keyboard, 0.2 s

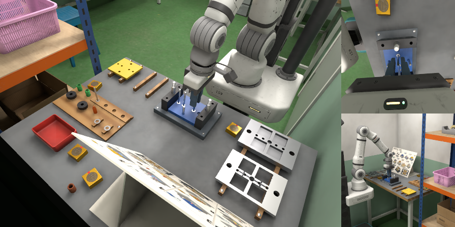R 105 468 486, 0 100 0, -58 0 -82, 15. Camera 545, 4 74 67, 100 -6 0

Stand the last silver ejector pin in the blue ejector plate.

> r11
